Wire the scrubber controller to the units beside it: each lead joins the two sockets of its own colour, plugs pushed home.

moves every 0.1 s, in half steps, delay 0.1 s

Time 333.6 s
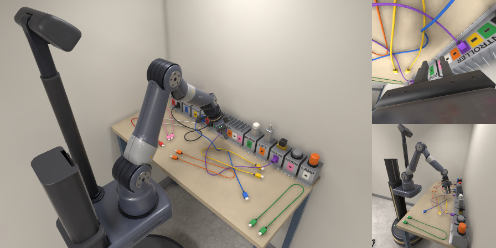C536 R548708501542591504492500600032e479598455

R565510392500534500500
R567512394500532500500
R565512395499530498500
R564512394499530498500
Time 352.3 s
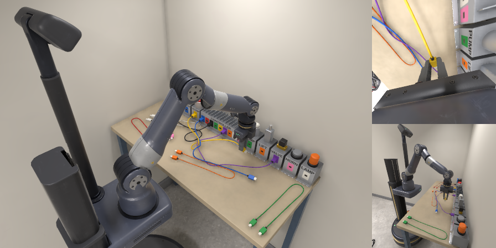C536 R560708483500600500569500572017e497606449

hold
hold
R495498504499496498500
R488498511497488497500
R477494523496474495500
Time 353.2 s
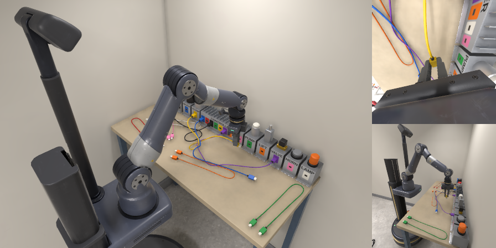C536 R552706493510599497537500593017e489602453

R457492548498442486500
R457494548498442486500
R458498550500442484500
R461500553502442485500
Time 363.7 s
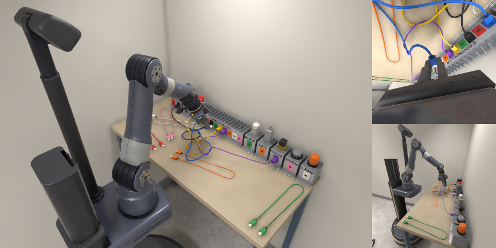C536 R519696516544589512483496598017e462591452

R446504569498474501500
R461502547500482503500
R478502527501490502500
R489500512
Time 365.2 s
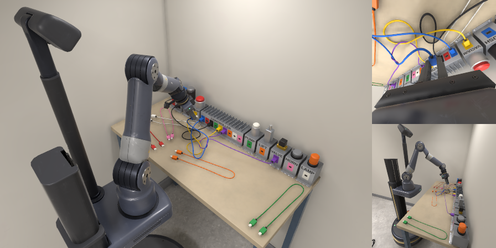C536 R504698539539590521459497591017e459596462

R439524601498470501500
R439534607498468501500
R445540607498470501500
R459544599498476501500
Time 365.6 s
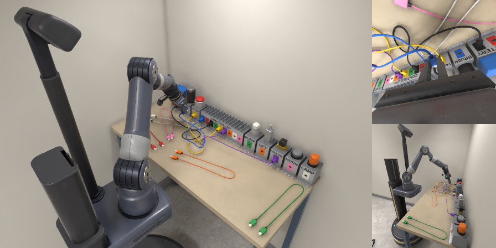C536 R491705561534590526440499580017e457605477

R476546588500482500500
R492542563500488500500
R500538540
R507530520
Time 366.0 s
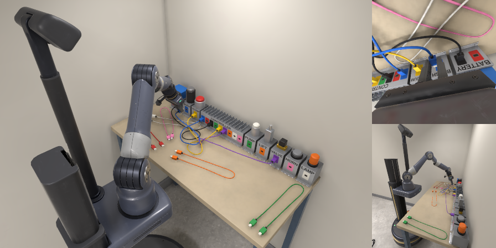C536 R488715577531591528432500573017e457617489

R509524511
R507512502500498500500
hold
hold
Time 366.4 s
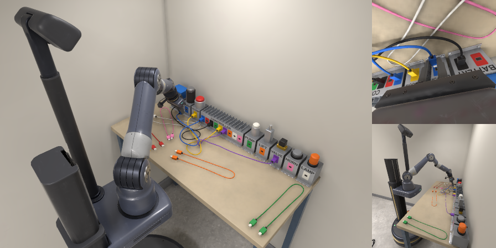C536 R490718578531591528431500573017e458620491

hold
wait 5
R508496506
R515498514501500502500
R513500512
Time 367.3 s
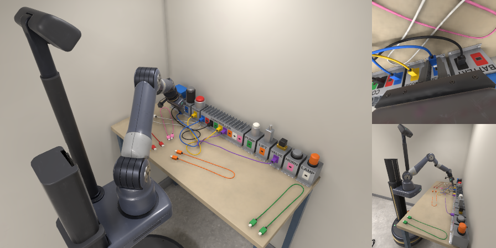C536 R491718579530591529431500573017e459621492

R509500508
R508496506
R508496503
R508498503
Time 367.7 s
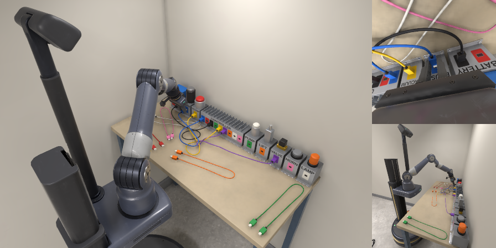C536 R493718581530591529431500573017e460623493

R507498505
R505496503
R504496502502500499510
R504498502502500499506
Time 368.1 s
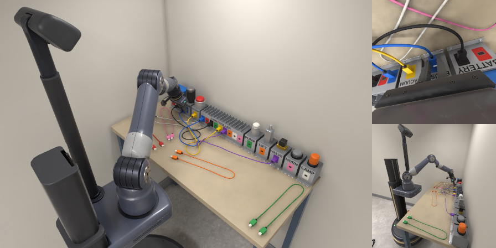C536 R494718582529591528431500573017e460624494

hold
hold
R497496497502500499500
R495498494
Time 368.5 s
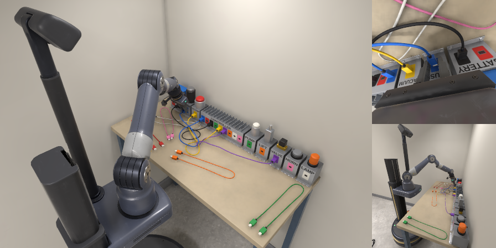C536 R495718583530591529432500573023e460624494

R493500492502500499500
R495502494
hold
hold
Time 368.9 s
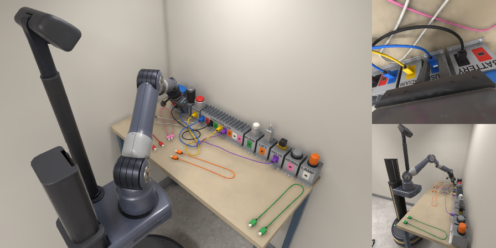C536 R494719582531590529432500573023e460623493

R500498497500500500477
hold
hold
hold
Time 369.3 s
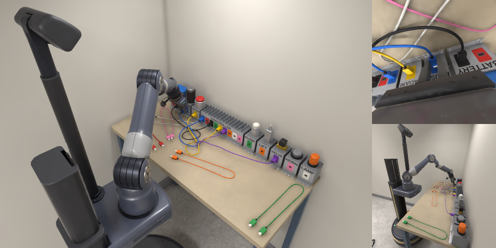C536 R493719582531591529431500573017e460623493

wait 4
R502498499
R504498502
R510498505
R514498509
R516498512
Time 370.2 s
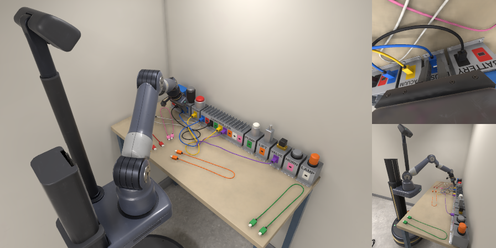C536 R494719582530591528431500573017e460624494

R519498515
R519498515
R516498512
R507498505
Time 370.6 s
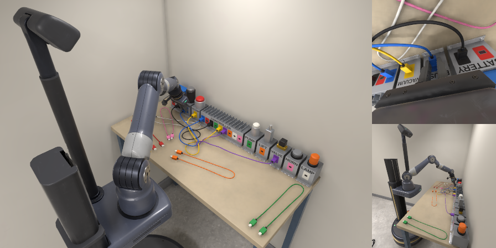C536 R495719583530591528431500573017e461626495

R502498499
R499498496
R498498494
hold
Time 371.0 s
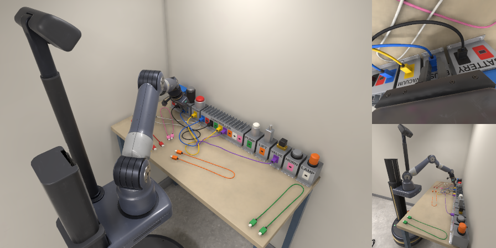C536 R495719583530591529432499573017e461624494

hold
hold
R499498496502500499510
R499498496502500499506
hold
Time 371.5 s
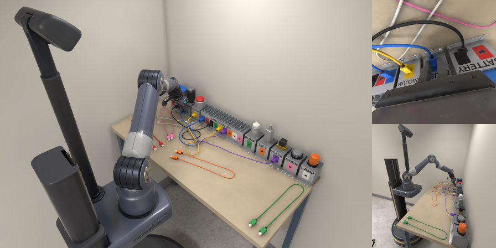C536 R495719583531590530432499573017e461624494

R498498494499500498500
hold
hold
hold
hold
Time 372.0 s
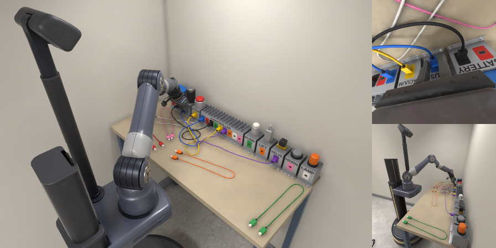C536 R495719583531590530432500573023e460624494

R497492497
R495482494
R490470482500496500500
R488462468500486500500
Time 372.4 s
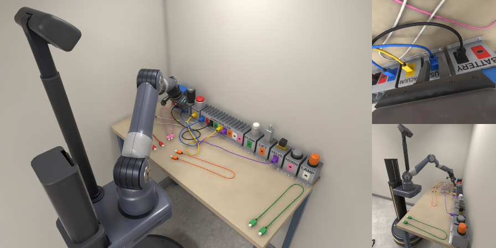C536 R493716581531590530431500572023e460621492

R488460447500470500509
R491470423498454501500
R495480412498444501500
R497486415500440500500
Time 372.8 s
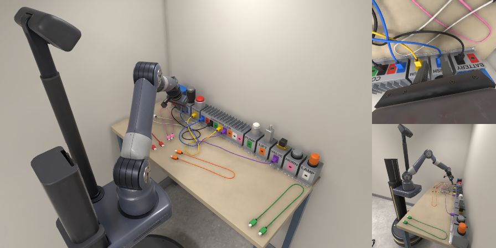C536 R491709567520590538412500548032e461608479

R495490422500440500500
R495494427498440501500
R496496429498440501500
R496498426498440501500
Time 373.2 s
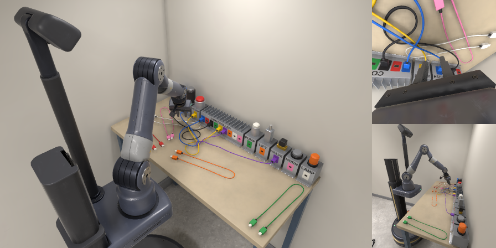C536 R490708551502590543400500505032e464600468

R495502419500440500500
R496504413500440500500
R496504410500440500500
R495508403498438501500
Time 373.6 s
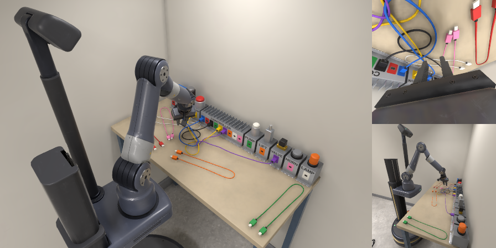C536 R489709533484590540407500462032e468596460

R497510396498438501500
R497512394500440500500
R498514395499442498500
R498514403499448498500
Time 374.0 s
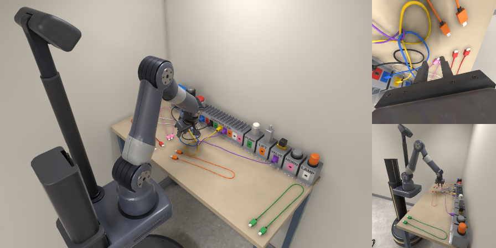C536 R489712511469591529433500426032e472595453

R498510428500462500500
R499508453500476500500
R500504476499486498500
hold
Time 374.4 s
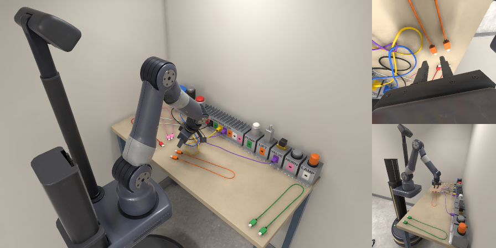C536 R488714500464591522449500414032e474594450

hold
hold
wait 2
R502502499
hold
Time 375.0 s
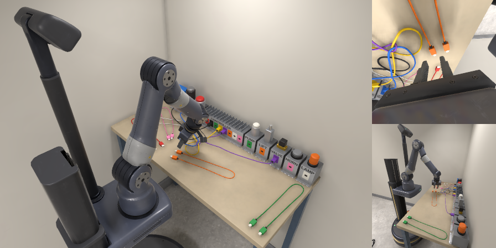C536 R488714500464591521450500414032e474594451

hold
hold
R496508501500498500500
R491522505500494503500
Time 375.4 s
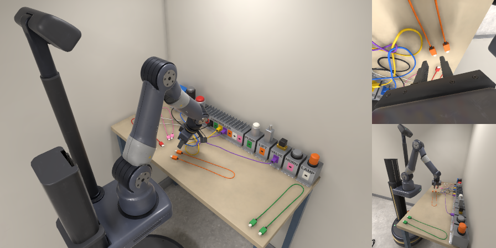C536 R488715500464591521450500413032e474595451

R487538506500492503500
R485548508500492500500
R488544505500494500500
R496534501
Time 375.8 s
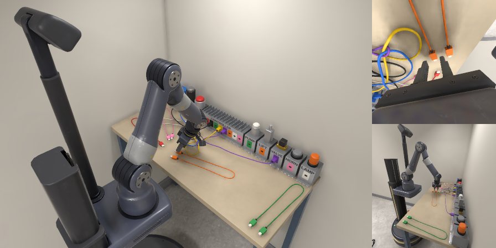C536 R486724502462591519455499411032e478599458

R499524498
R500516497
hold
hold
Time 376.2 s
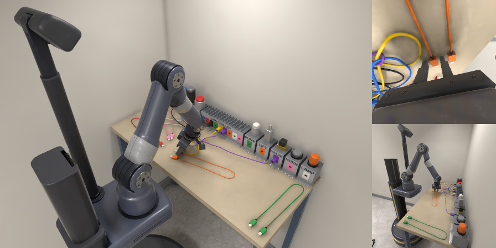C536 R486728502462590519455499411032e481602461

R499498498500500500468
hold
hold
hold
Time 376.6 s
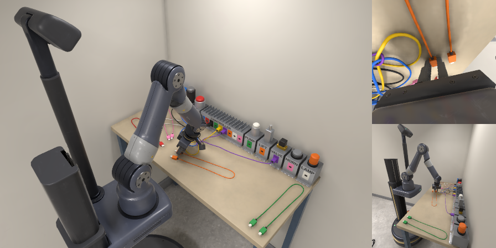C536 R486728502462590519455499411017e480602461

hold
hold
R502486499
R502470499
R502444499
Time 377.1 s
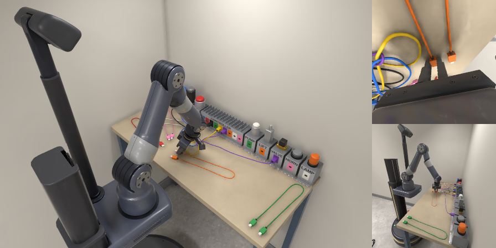C536 R486726502462590519455499411017e479600459

R505428496500502500500
R526430490500518500500
R552440486500536500500
R574454481500548500500
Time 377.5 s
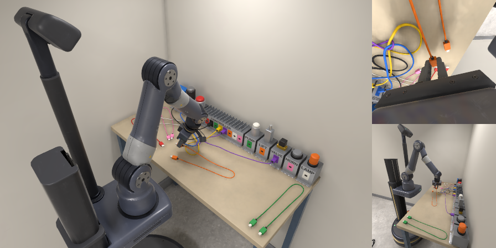C536 R490712501464591522447500415017e474593449

R588464476500558500500
R594474474500562500500
R594480471500562497500
R591486471500562497500
